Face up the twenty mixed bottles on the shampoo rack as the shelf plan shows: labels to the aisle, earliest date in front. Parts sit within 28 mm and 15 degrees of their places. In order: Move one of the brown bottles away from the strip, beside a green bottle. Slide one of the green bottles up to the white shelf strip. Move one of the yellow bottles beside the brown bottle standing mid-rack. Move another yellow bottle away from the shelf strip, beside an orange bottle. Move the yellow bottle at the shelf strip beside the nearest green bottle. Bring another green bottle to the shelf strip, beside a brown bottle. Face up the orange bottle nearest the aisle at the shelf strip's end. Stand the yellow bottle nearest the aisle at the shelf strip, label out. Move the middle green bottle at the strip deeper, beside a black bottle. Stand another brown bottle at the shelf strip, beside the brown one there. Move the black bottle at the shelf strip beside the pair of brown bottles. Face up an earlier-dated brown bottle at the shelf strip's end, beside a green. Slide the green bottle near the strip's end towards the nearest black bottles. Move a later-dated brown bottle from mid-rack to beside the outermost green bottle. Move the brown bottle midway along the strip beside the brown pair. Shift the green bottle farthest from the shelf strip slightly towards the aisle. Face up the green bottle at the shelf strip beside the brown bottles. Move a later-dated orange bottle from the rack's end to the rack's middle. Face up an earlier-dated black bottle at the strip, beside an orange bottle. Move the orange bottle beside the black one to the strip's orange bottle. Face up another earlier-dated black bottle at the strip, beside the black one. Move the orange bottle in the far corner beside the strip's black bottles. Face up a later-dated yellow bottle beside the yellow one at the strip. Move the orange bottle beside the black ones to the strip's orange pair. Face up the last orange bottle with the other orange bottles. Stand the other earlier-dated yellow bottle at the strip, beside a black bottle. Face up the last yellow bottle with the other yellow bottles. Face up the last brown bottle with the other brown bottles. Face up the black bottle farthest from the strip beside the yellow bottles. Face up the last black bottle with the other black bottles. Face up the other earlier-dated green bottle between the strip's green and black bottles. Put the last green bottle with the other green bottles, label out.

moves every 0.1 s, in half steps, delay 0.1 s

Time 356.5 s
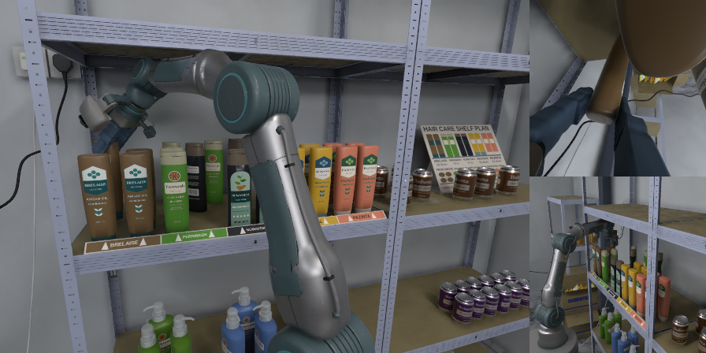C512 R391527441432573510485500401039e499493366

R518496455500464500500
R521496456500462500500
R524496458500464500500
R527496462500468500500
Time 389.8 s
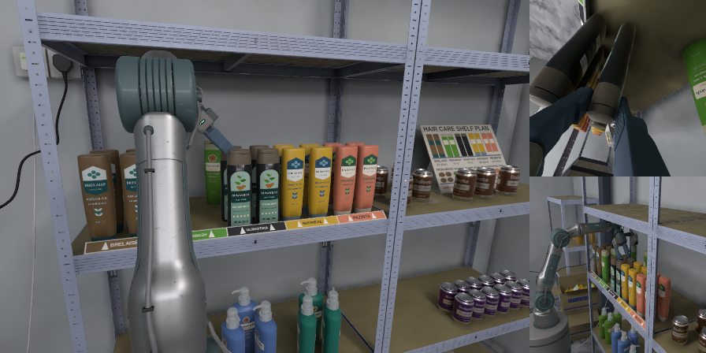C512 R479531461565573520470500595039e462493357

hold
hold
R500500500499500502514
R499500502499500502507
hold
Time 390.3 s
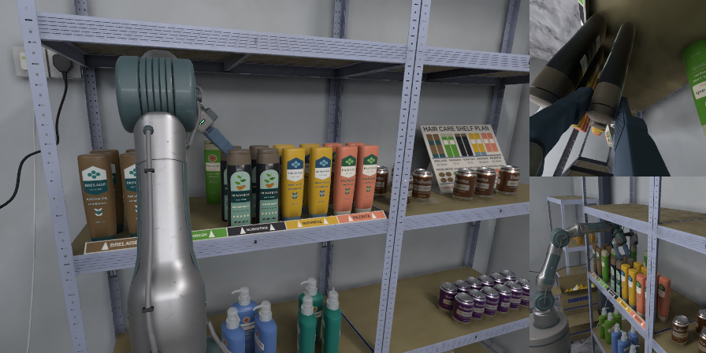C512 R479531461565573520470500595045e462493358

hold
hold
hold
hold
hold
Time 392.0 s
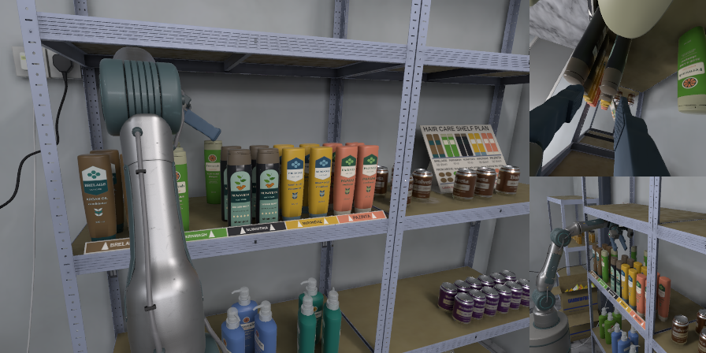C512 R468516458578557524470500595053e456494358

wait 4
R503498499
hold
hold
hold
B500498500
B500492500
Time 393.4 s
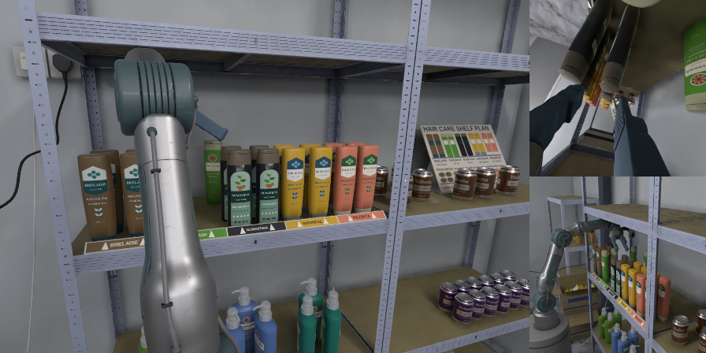C512 R476516461578557524470500595053e467494361

B501447500
B500441500
B500436500
B501432500
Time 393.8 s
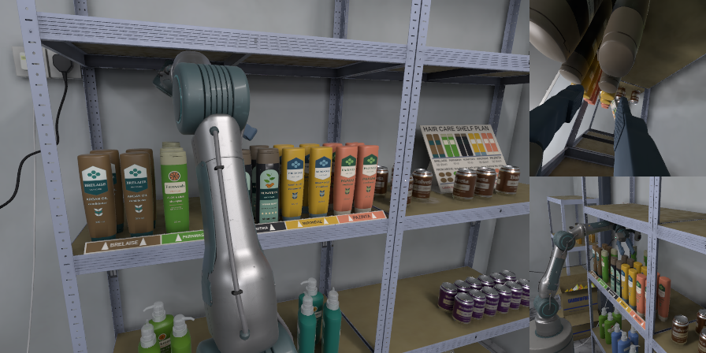C512 R498516467578557524470500595053e490494368

B501430500
B501429500
B501429499
B501430499
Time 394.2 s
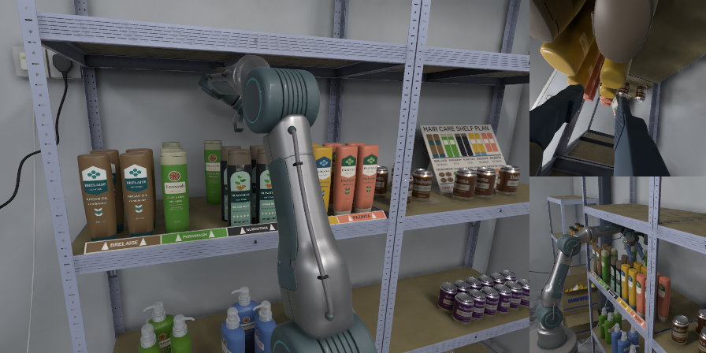C512 R526516476578557524470500595053e518494377

B500434500
B500439500
B501444500
B501451500
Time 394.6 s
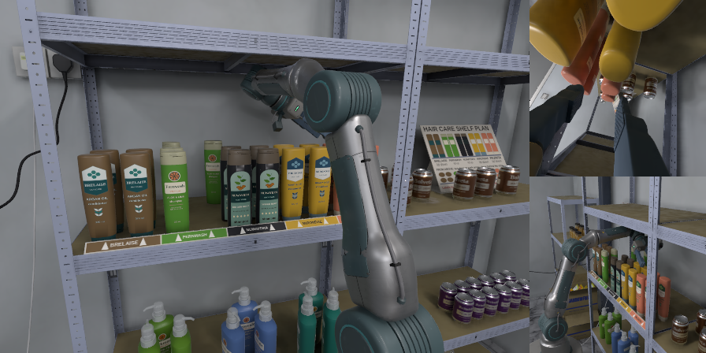C512 R553516484578557524470500596053e543494384

B501459500
B500467500
B500476500
B500487500
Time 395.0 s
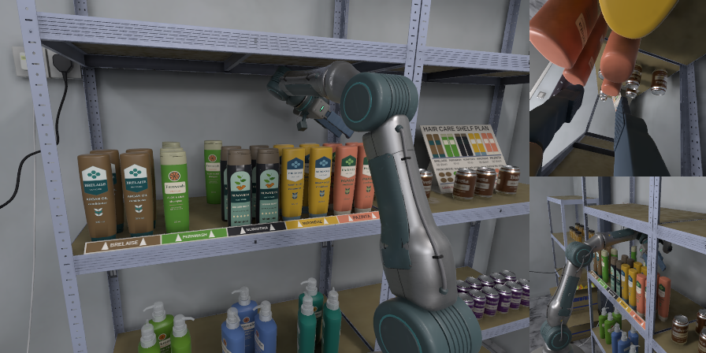C512 R569516489578557524470500595053e557494388

hold
hold
hold
hold
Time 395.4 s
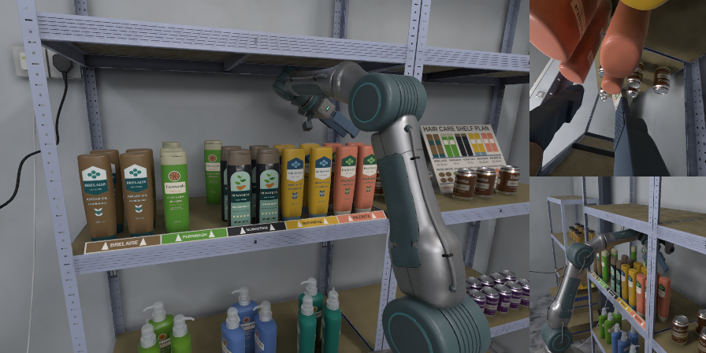C512 R570516489578557524470500595053e558494389

R483498494500492500500
R461498489500482500500
R438496484502472501500
R426496481502466501500
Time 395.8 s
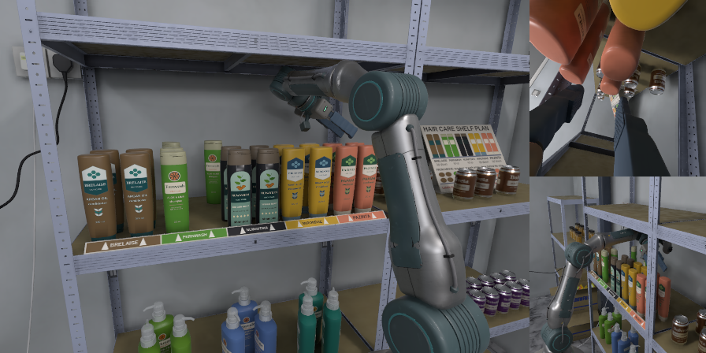C512 R565516488576557531462500593053e558492384

R419498480500462500500
R417500481499462502500
R417500481499460502500
R418498479499460502500
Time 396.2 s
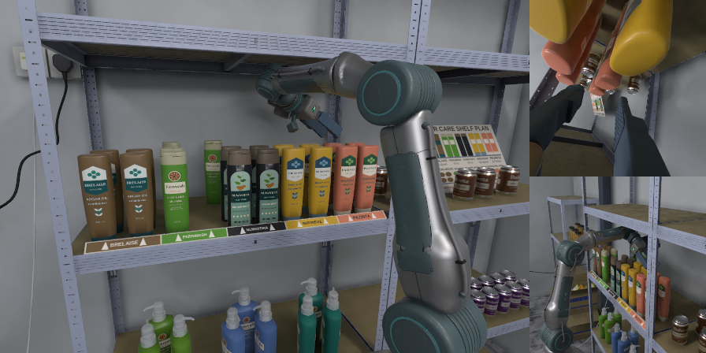C512 R547516485565557550439500579053e559490374

R419496480499460502500
R421498482499460501500
R422498482501460502500
R423498482501460502500
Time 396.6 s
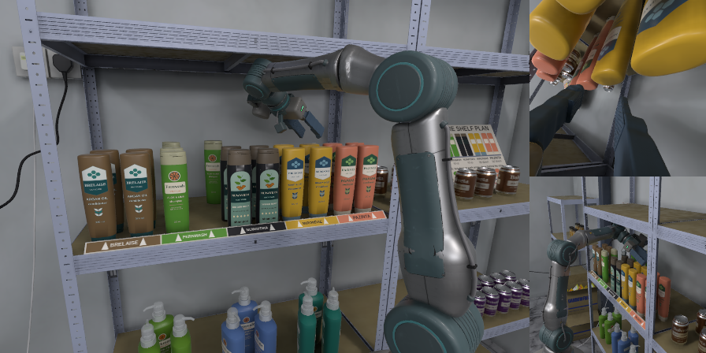C512 R530516481548557567419501558053e562488367

R425498481499460503500
R425498483498460501500
R427498484498460501500
R426498484501460502500
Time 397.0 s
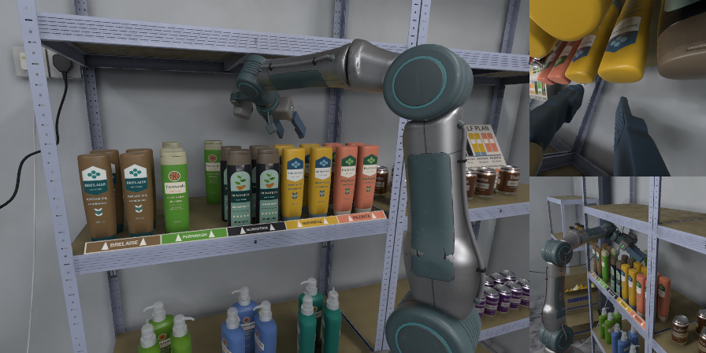C512 R513516477527557578405501532053e565488363

R427496484501460502500
R428496486500458502500
R430498489498458502500
R431498487498460502500
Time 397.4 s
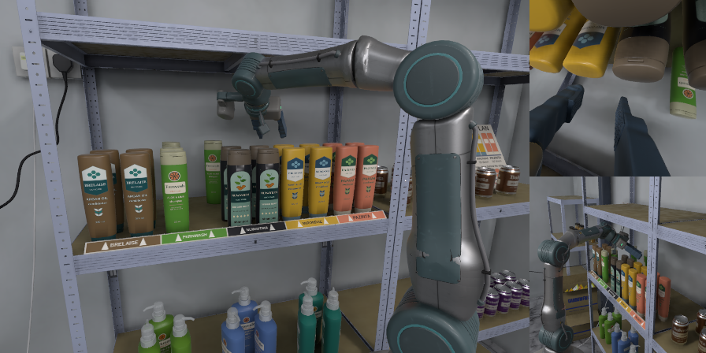C512 R497516475503557582400501504053e567487361

R430498489500460502500
R431498490500460500500
R433496491500460500500
R432496493500460502500
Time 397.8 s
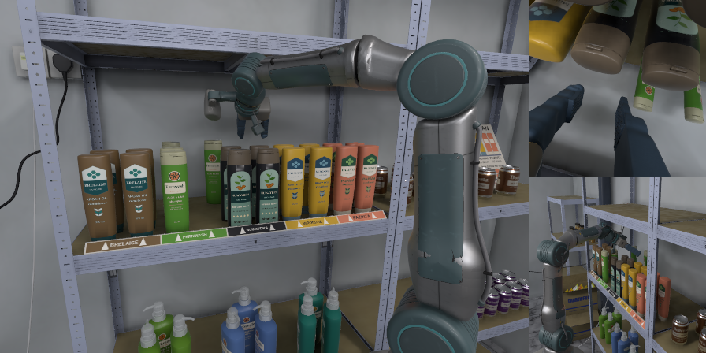C512 R482516472480557580403501475053e567487361

R432496494499458502500
R433496495499458502500
R433496496501460503500
R434498498501460503500
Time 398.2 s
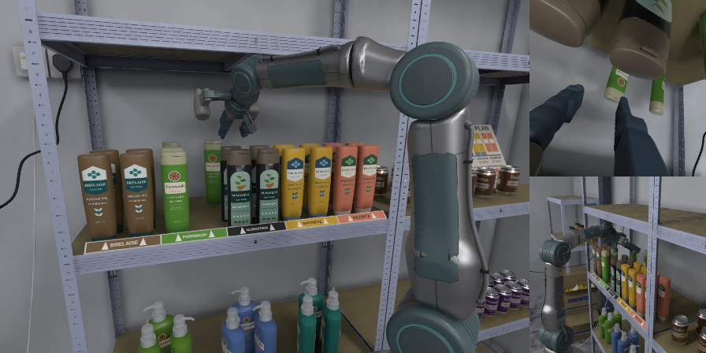C512 R467516471458557570414501448053e564488364

R432498500500460500500
R433496501500460500500
R431496501499460501500
R433496502500458503500
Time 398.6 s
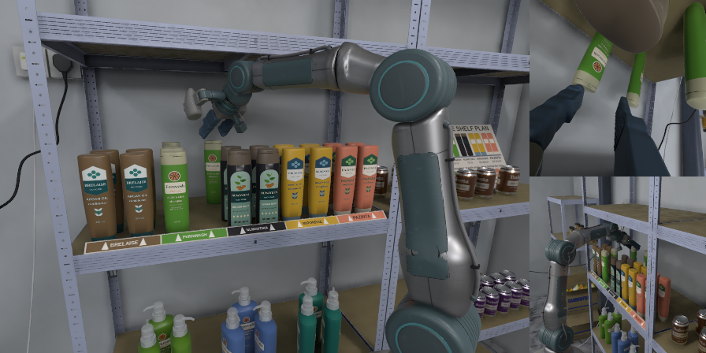C512 R452516471440558556432501426053e557490371

R434498502500460503500
R439498504501464502500
R450496502501470502500
R465496502501478502500
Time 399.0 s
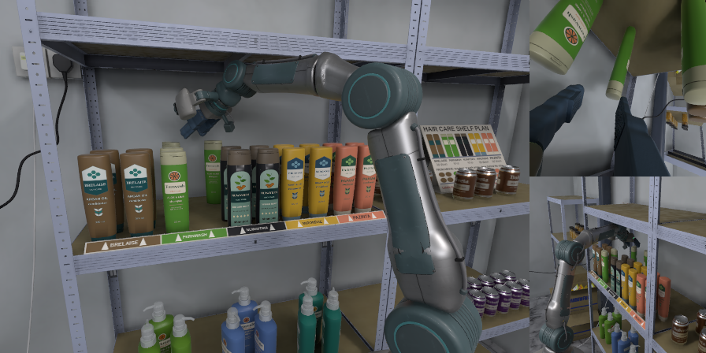C512 R438516472427557538454501411053e549494381

R483496501499488503500
hold
R503496497500498500500
hold
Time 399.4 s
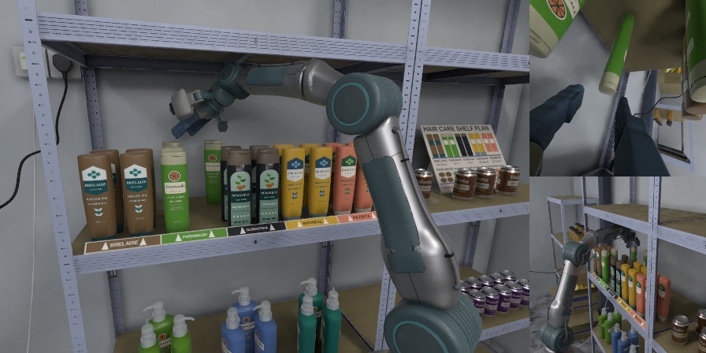C512 R434516473424557532461500408053e547495384

hold
hold
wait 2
R506496500
hold
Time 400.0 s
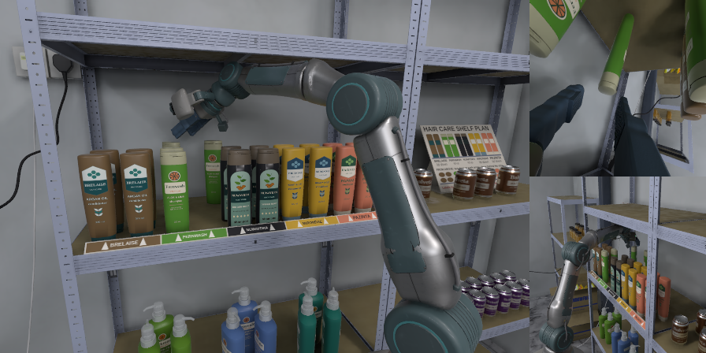C512 R434516473424557532462501408053e547495384

hold
hold
R487516505497502493500
R472534511495502487500
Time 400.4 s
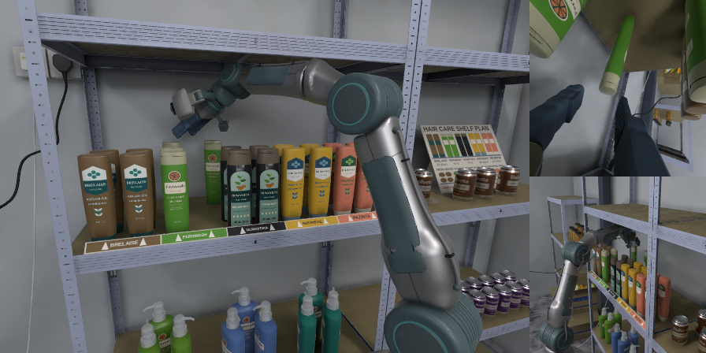C512 R434517473425559532461501408053e546496385

R463546515493500483500
R467544515493500483500
R474536510494500485500
R481530507495500487500
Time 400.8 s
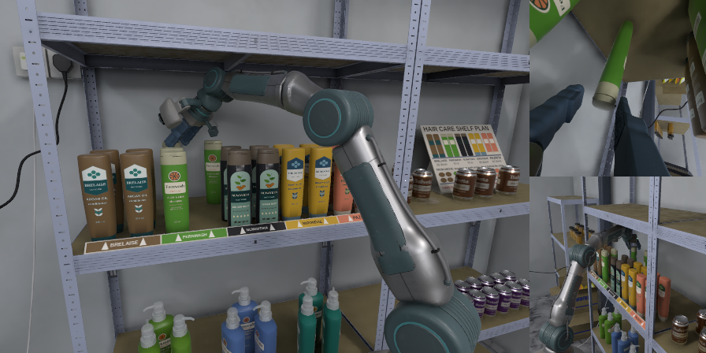C512 R426527477433569528461501408053e535503393

R489520509496500491500
R494514511498500494500
R499506507
R503500503
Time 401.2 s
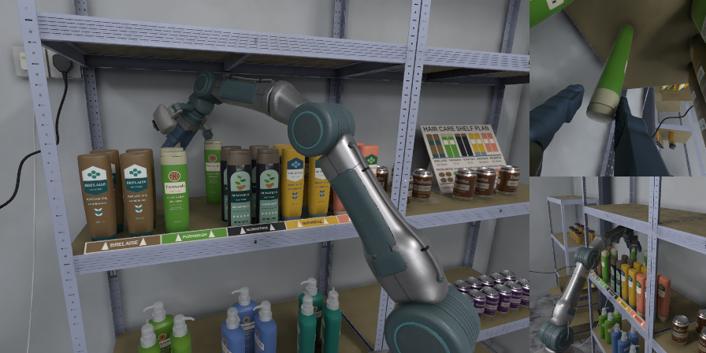C512 R424531479437573527461501408053e530507397

R504496498500500500500
R504496498500500500460
R504498498500500500460
R504498498500500500460
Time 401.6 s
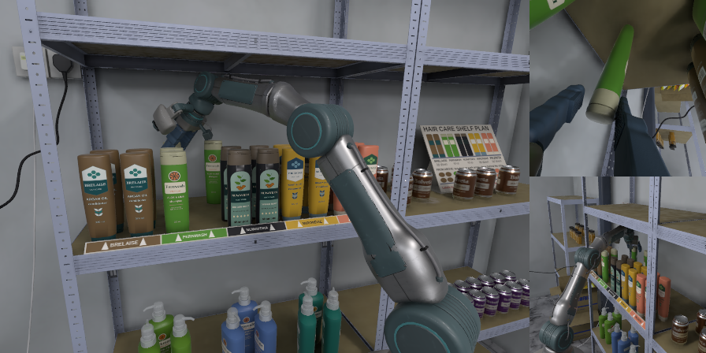C512 R424531479437573527461501408040e530507397

R504496498500500500460
R503494497
R503482497
R503470497
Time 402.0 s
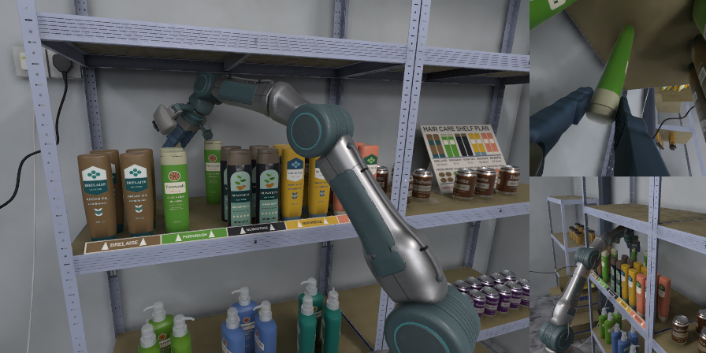C512 R424530479437573527461500408039e530508398

R504472498
R504484498
hold
hold
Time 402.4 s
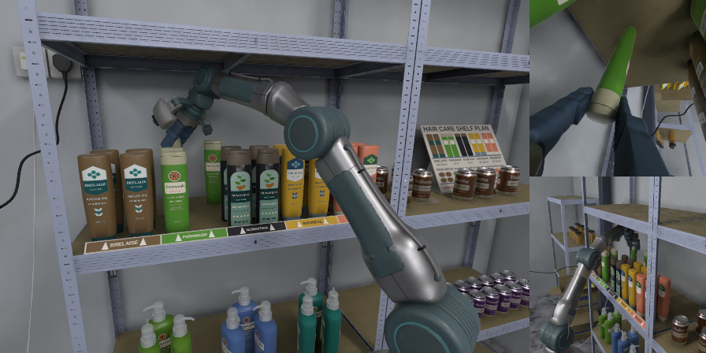C512 R424527479437573527461500408039e529509398

hold
R519496488504492498500
R536496477507484497500
R557494464508474497500
R568494455504466499500
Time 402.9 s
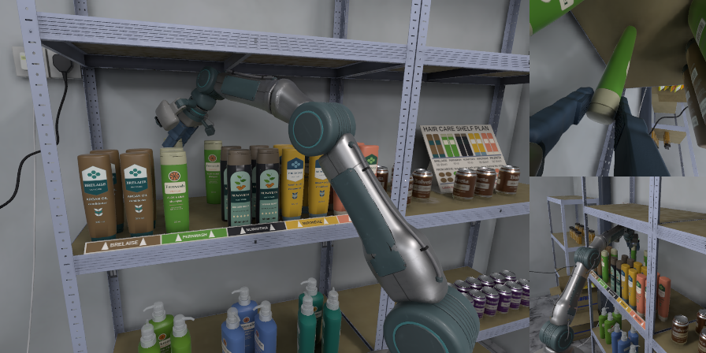C512 R428527476436573524469504405039e536503394

R575496451502462498500
R580496449500462498500
R578496443500462498500
R576496436500462498500
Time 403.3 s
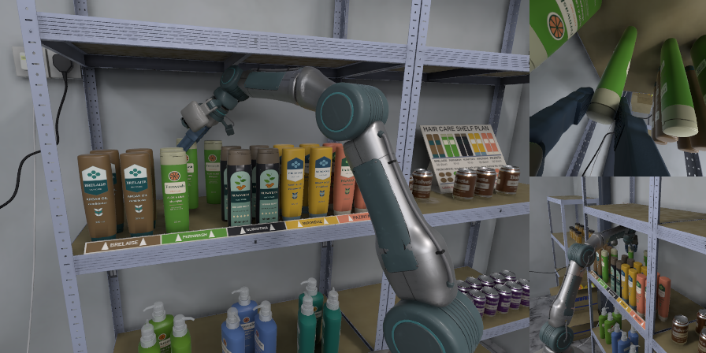C512 R443527466432573507495505400039e548496388

R563496428500466498500
R549496424500474500500
R535496428500480498500
R527494432500486498500
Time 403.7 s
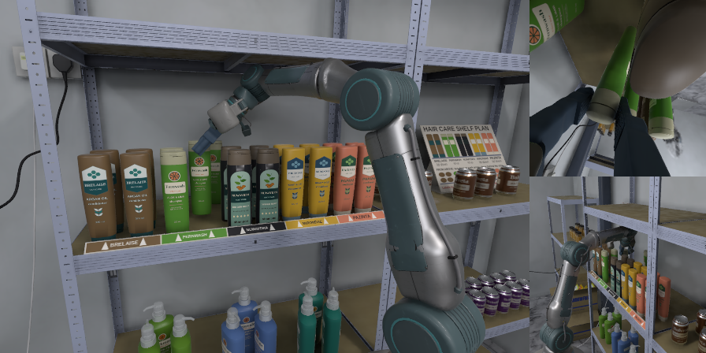C512 R455527451432573493517506402039e556492379

R524496436499488498500
R524496436500490500500
R524496438500492500500
R524496441500494500500
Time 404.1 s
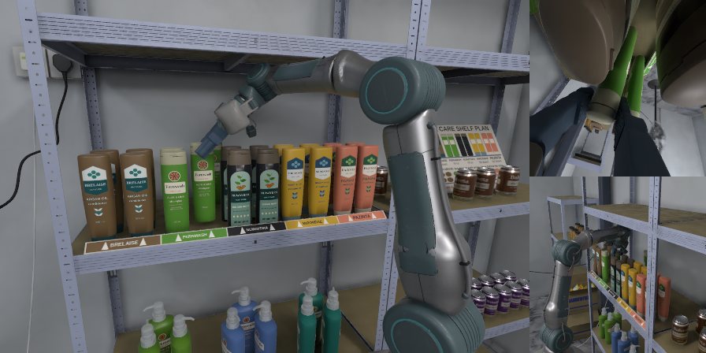C512 R459528438433573487525506403039e561489371

R523498449500496500500
R519502460500496500500
R513506477
R505510491
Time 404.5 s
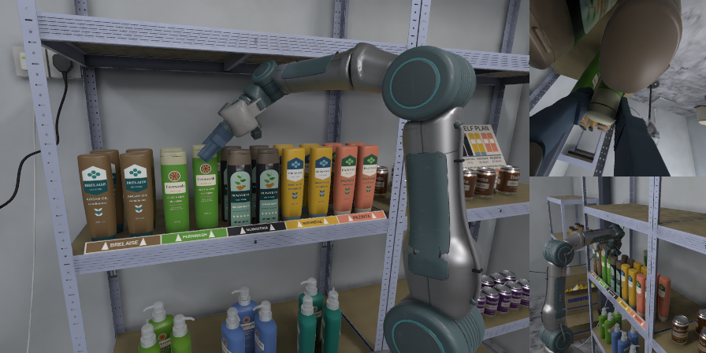C512 R463528428434573485527505404039e566488365

R503510499
R503508499
R504502500
R505498498
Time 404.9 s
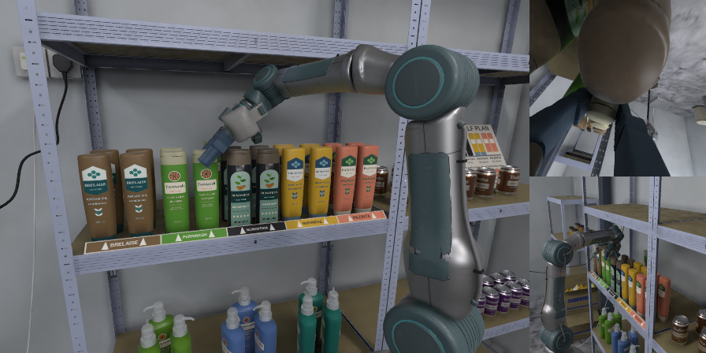C512 R463531428434573485528505404039e566488365

hold
R503498499
hold
hold
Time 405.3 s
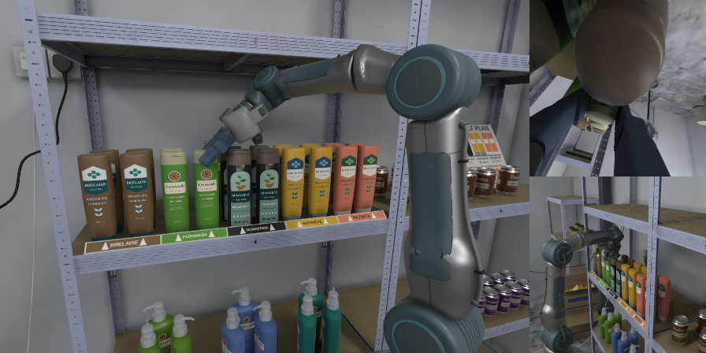C512 R463531428434573485528505404039e566488365

hold
R503500497500500500514
R504500495500500500507
R502500494
hold
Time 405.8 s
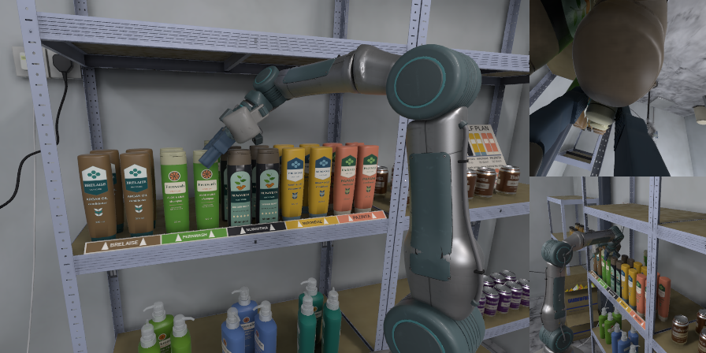C512 R463531428434573485528505404053e566488364

hold
hold
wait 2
R516480502498500506500
R528462504493500512500
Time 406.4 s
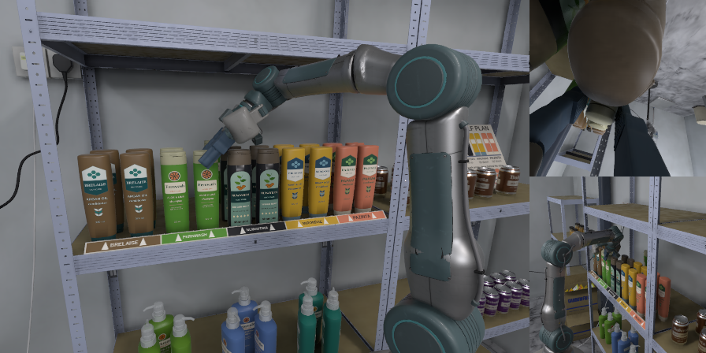C512 R463531428434573485528505404046e567488364

R538450508491500518500
R537450509489498517500
R536452513489500517500
R533454522492502516500
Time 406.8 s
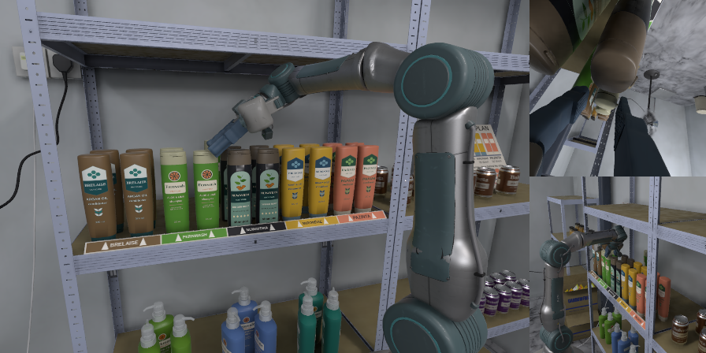C512 R471522430426564480528502404046e569487363

R520468542494506511500
R505482566496510505507
R493494588499514502500
R490498600500518502500
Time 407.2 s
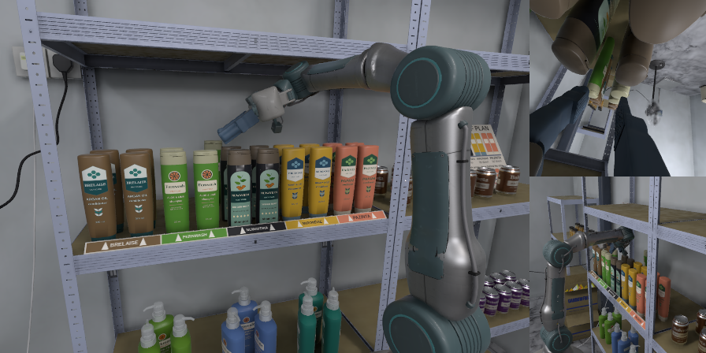C512 R474516441420558482522500403046e566488370

R489498604500518502500
R489498606502518500500
R489498606502520500500
R490498606502520500500
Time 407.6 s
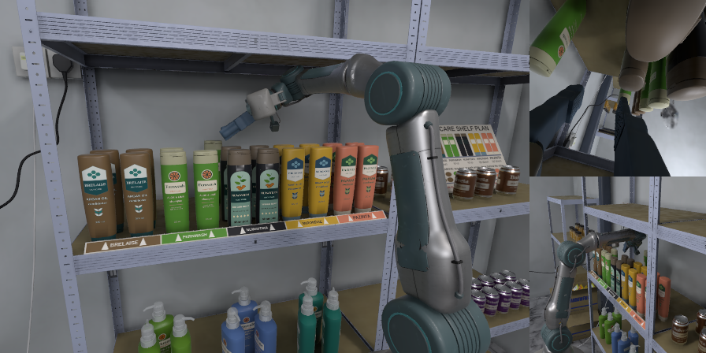C512 R471516463419558492510500401053e561492385

R490496601502518502500
R489496596502518502500
R492498578500516502500
R494498556500512500500
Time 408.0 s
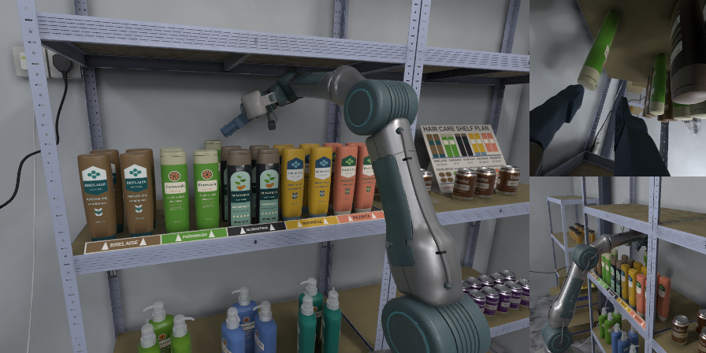C512 R469516485418558502497500400053e556499398

R497496530
hold
hold
hold
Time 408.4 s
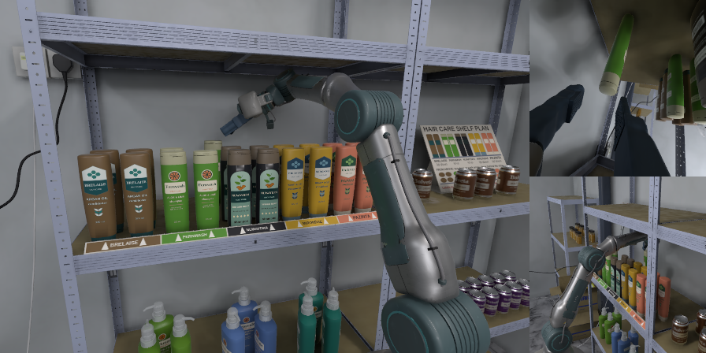C512 R468516490419558505494500400053e555500401

R502498498
hold
hold
R486516499502500494500
R472536500501500486500
